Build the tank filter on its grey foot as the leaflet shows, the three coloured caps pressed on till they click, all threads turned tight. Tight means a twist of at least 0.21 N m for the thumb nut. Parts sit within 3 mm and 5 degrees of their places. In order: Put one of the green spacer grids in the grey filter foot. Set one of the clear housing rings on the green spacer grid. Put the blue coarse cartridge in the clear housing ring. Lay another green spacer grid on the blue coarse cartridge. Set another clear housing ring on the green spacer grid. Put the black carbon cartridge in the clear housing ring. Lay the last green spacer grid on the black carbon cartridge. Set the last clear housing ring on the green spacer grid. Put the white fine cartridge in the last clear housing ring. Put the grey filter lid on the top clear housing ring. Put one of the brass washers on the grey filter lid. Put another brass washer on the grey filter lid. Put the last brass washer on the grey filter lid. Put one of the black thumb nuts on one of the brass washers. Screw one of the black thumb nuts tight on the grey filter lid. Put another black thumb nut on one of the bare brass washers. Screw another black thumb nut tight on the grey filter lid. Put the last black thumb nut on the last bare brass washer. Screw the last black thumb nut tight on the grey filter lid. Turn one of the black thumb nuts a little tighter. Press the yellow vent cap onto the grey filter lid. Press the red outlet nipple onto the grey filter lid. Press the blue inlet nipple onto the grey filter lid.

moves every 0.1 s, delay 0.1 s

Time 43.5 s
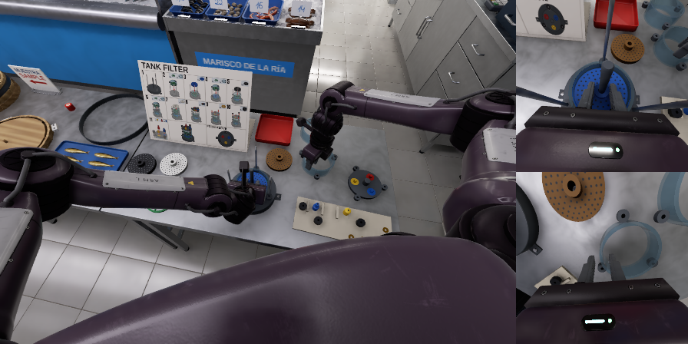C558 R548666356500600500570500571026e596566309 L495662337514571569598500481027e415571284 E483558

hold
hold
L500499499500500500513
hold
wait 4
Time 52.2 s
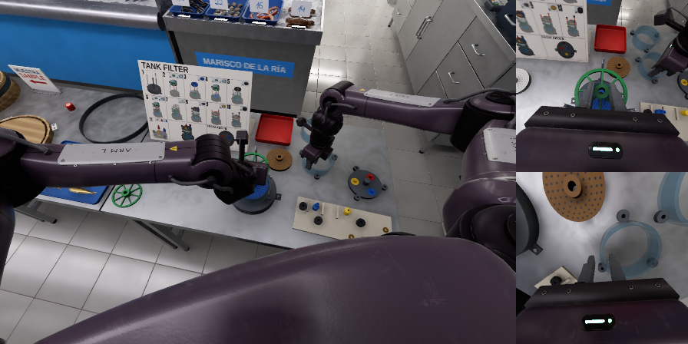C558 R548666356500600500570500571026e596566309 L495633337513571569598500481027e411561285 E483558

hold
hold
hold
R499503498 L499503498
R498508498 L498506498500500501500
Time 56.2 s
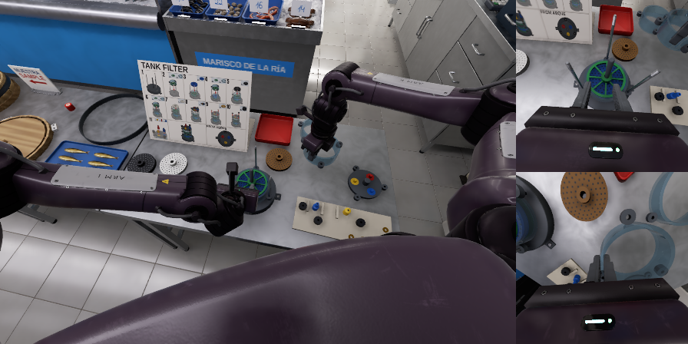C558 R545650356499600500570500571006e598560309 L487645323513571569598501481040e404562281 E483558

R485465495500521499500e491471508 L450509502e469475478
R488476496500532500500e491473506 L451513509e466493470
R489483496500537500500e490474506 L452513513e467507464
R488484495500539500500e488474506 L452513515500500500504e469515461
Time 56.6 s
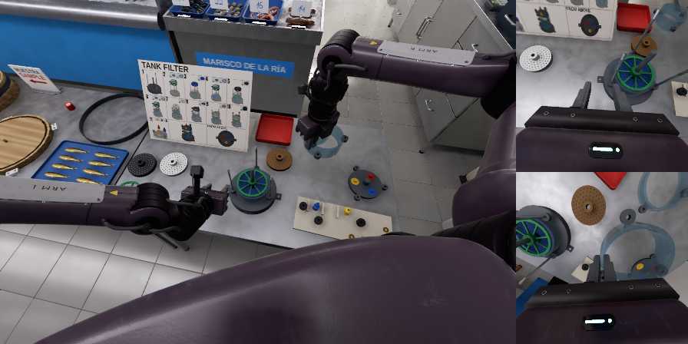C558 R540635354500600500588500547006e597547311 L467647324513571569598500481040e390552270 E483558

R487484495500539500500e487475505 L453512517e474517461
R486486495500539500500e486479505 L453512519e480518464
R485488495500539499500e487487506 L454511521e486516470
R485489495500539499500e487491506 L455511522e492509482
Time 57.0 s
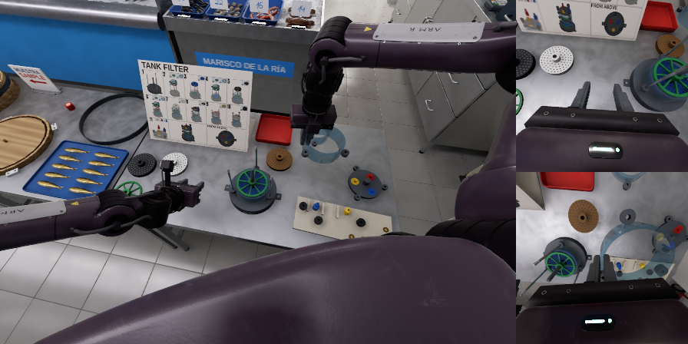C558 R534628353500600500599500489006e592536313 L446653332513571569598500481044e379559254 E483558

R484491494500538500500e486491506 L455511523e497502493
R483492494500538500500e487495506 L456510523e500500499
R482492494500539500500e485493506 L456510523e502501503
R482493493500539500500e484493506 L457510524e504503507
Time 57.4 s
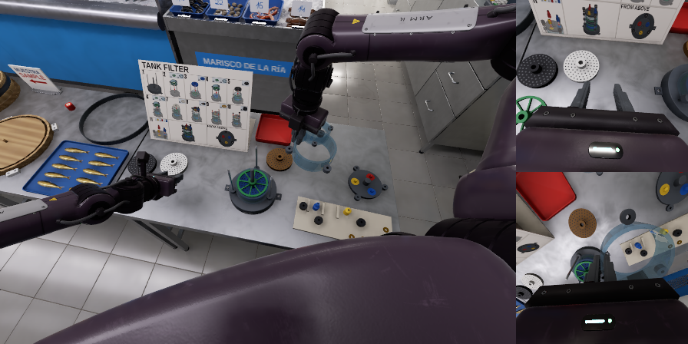C558 R527625351500600500576500436006e588533315 L426658342513571569598500481044e377562248 E483558

R482493494500539500500e484496507 L457509524e505504509
R482494494500539500500e483493506 L457509524e507506512
R483494494500539500500e482493506 L457509524e509508515
R483493494499539500500e484497506 L458509524501500500500
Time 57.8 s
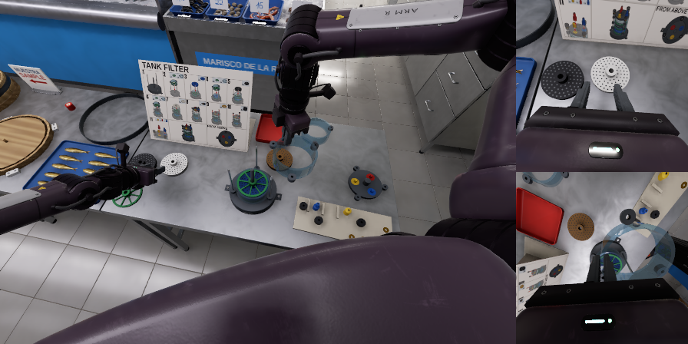C558 R519622349500600500527500404006e582530317 L407663354513571569598500481044e378563251 E483558

R484495494499539500500e483495505 L462508522
R485497494500539500500e483497505 L468506518
R487499494500539500500e487502505 L478504512
R488502495499537500500e487502505 L487502507
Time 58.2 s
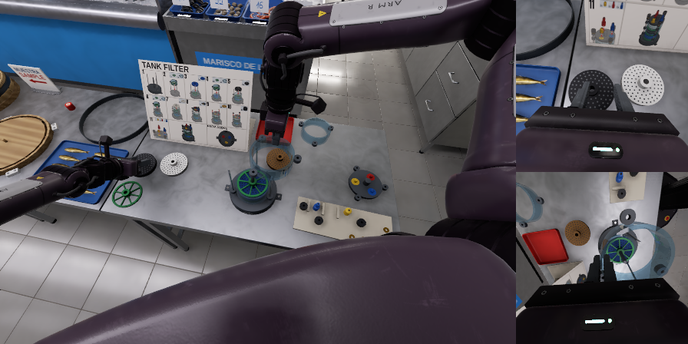C558 R512620346500600500468500405006e577528318 L390667363514571569598500481044e383568257 E483558

R488510495499528500500e483502506 L495500502
R488517495500518500500e483506507
R493518497e487509506
R498514498500502501500e492508504 L500499499
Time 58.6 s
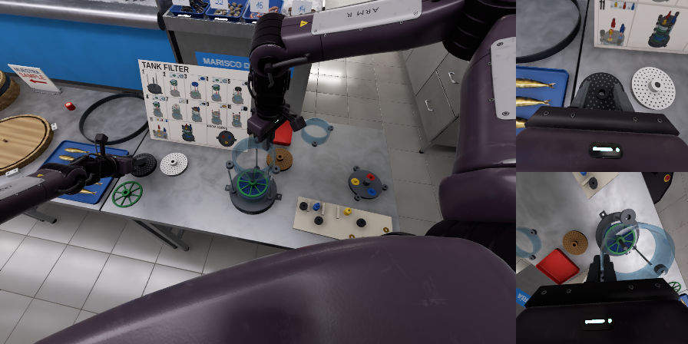C558 R506625345501600500431500427006e571529321 L386668366514571569598500481044e384569259 E483558

R501508499
hold
hold
hold
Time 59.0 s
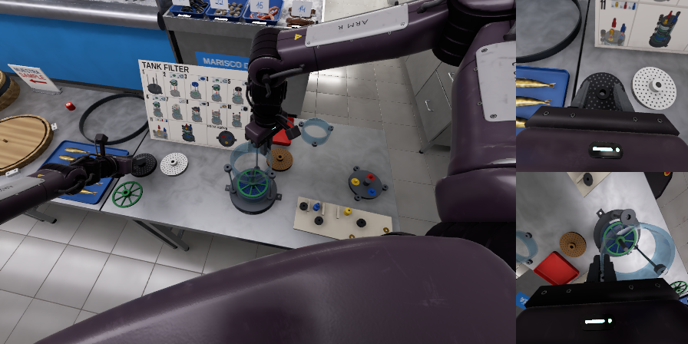C558 R505629345500600500430500429006e570531321 L386668366513571570598500481044e385569259 E483558

hold
R500499499500501500500
hold
hold
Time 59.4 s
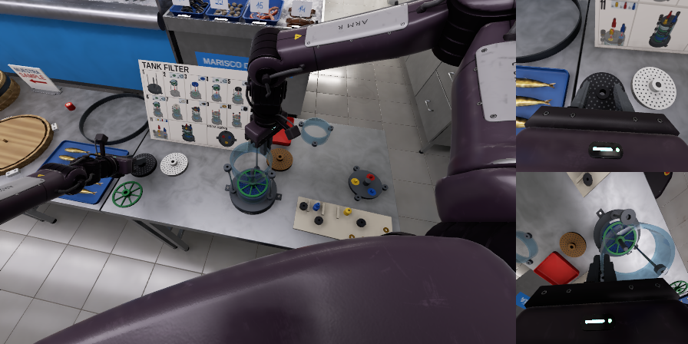C558 R505629345500600500429500429006e570531322 L386668366513571570598500481044e385569259 E483558

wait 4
R503499499
hold
hold
hold
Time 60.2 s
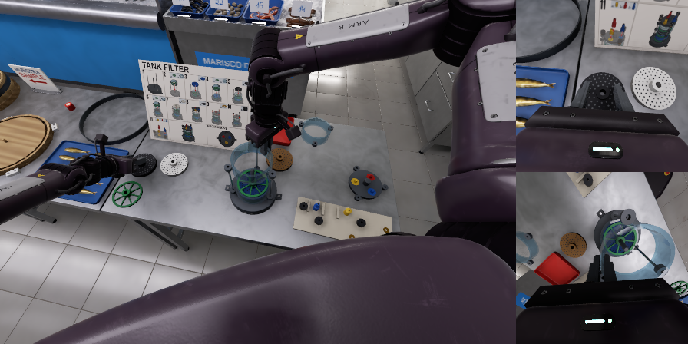C558 R505629345500600500429500429006e570531321 L386668366513571570598500481044e385569259 E483558

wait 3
R501501499
R502503499501501500500
R502504499
R501504499
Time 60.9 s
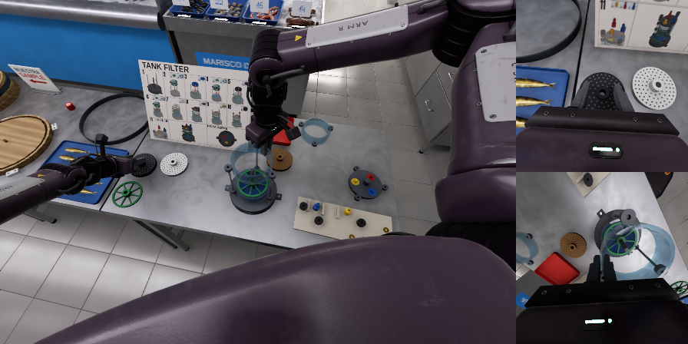C558 R505630345500600500429500430006e570532322 L386668366513571570598500481044e385569259 E483558

R501504499
R501504498
hold
hold
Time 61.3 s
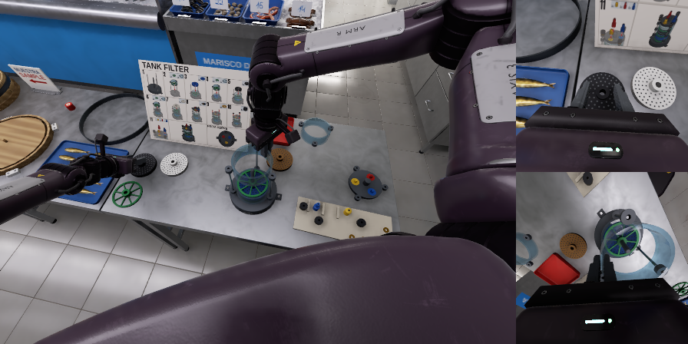C558 R506632345500600501429501430006e570533322 L386668366513571570598500481044e385569259 E483558

hold
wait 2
R501503499 L503504499
R501509499 L504510499
R501518499 L503512500
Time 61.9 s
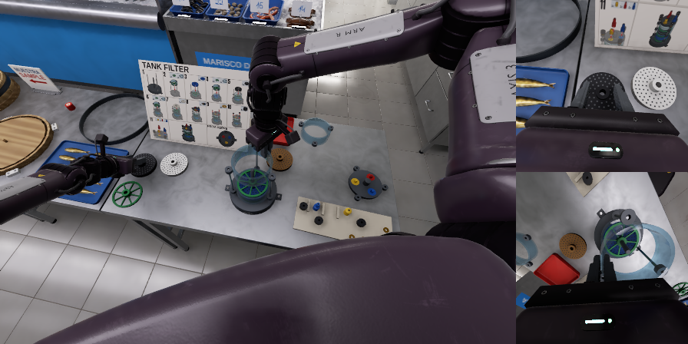C558 R506633345500600501429501430006e570533322 L386669366513571570598500481044e385570259 E483558

R501525499 L502509500
R501532499500500500500e489516505 L502505499
R501533499e489515504 L501501498500500500475
R501527498e490516504
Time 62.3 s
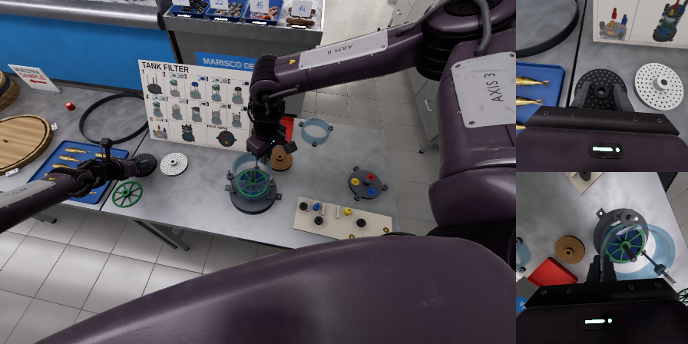C558 R505644345500600500428500430006e568539323 L387673366513571569598500481044e387573260 E483558

R501520498
R501513499
R502508499
R501503499 L501499499
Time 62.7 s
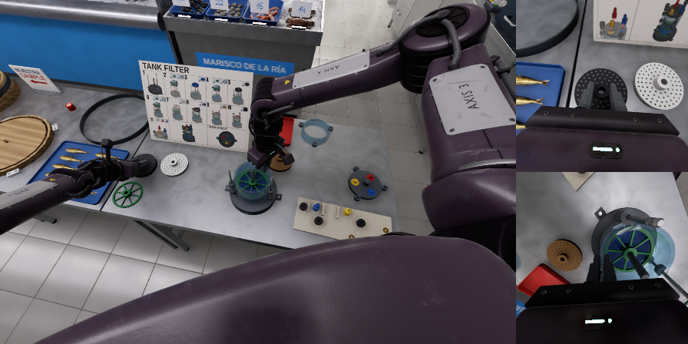C558 R506655345500600500428500430006e565545325 L387674366514571569598500481027e387574260 E483558

hold
hold
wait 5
L502499500
hold
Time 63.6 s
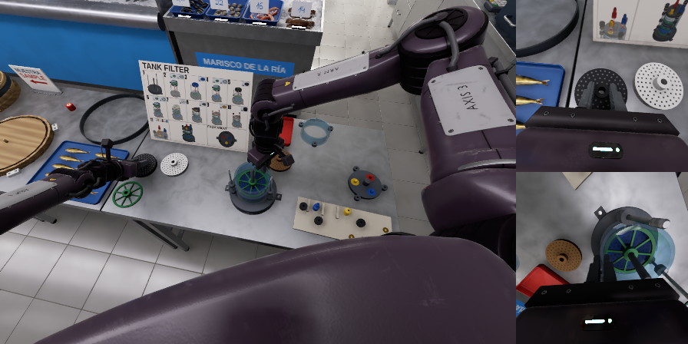C558 R505655345499600501428500430006e566545325 L387674366514571569598500481027e387574261 E483558

hold
hold
R501499499500500500500
hold
hold
hold
R501499499500500500514
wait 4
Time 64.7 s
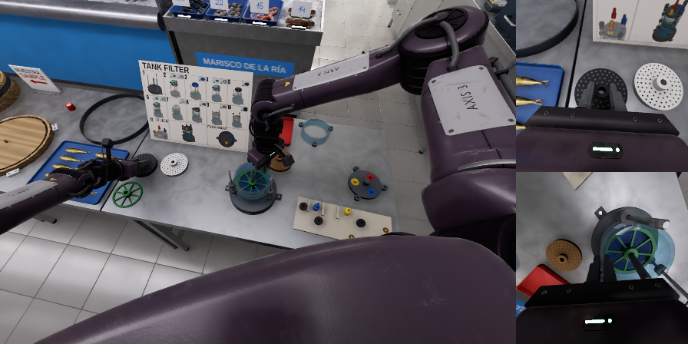C558 R505655345500600501428501430006e566545325 L387674366514571569598500481027e387574261 E483558

hold
hold
hold
R501495499 L501493499
R502488499499500500506 L501485499
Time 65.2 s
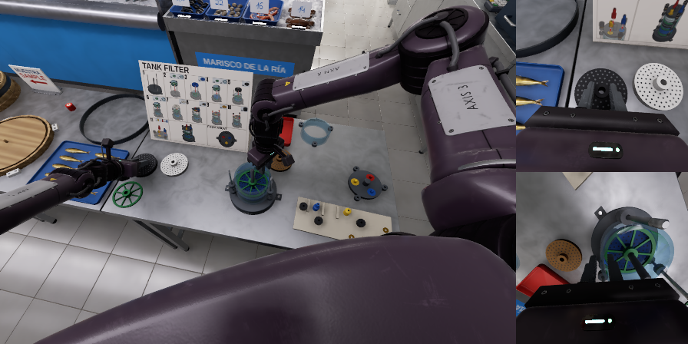C558 R505655345500600501428500430020e566545325 L387674366514571569598500481027e387574261 E483558

R505478501499502500500 L503472498
R511473505500506500500 L507461496
R524486516500515500500 L517455494
R537504526500524500500e517504496 L528456492
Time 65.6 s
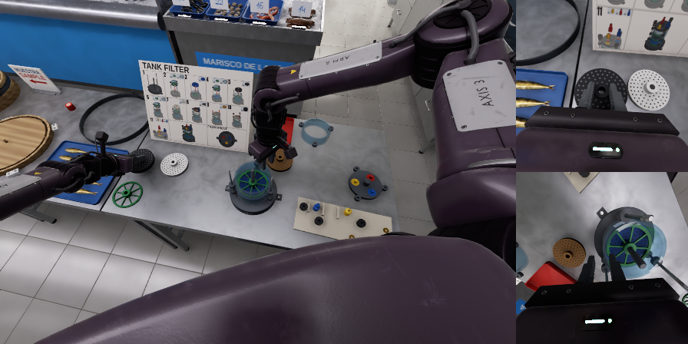C558 R508647346500600500426500433026e570541323 L389663365513571570598500481027e383566257 E483558

R543513530500528500500 L538463491
R543513532500528500500 L545470490
R542514531500528500500 L548477488
R542513530500528500500 L550480486e501492503
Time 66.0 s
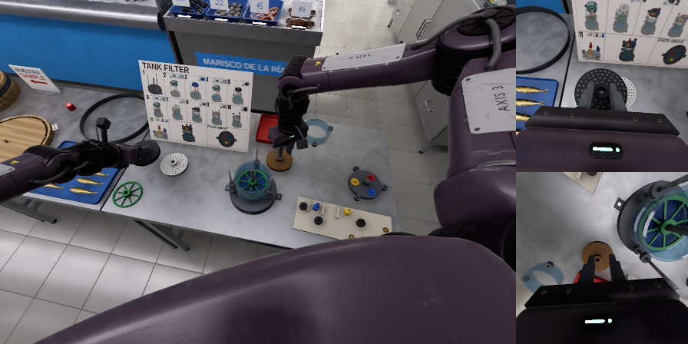C558 R524650359500600500406500467026e578544321 L403647362513571570598500481027e377556251 E483558

R541513529500528500500 L550482485e503491507
R541513530501528500500 L550481485
R541513531501527500500 L550482486
R541512531500528500500 L550482487
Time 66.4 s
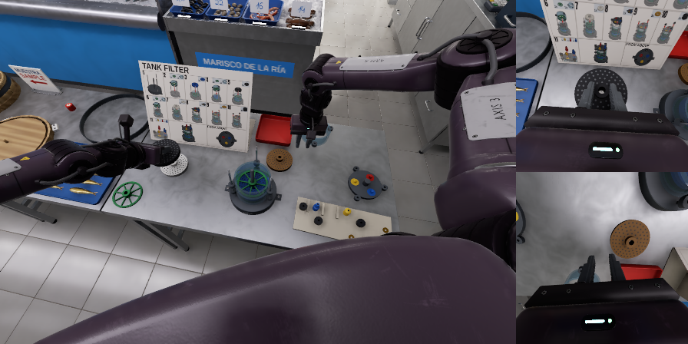C558 R542657373500600500400500510026e581550320 L425639356513571569598500481027e377552252 E483558

R541513530500528500500 L550482486
R540512529501527499500 L549482486
R534511525501523499500 L545483486e514493523
R529510520500520500500 L542483487
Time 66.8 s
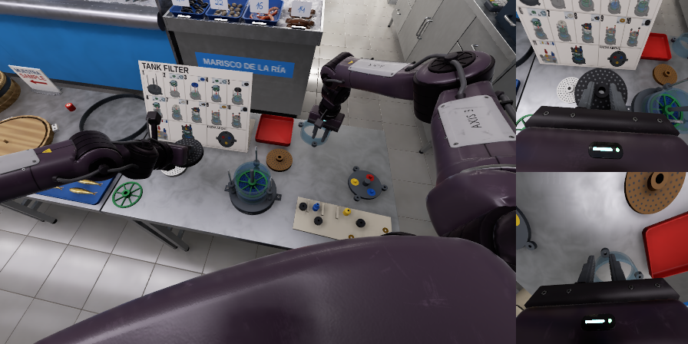C558 R560663387500600500413500550026e576559321 L446631350513571569598500481027e381551258 E483558

R523507514500516500500e457529503 L543483487
R514502509501510499500e466525500 L546483486
R506498505501505499500e476519498 L548482485
R501497500e488510498 L549481485
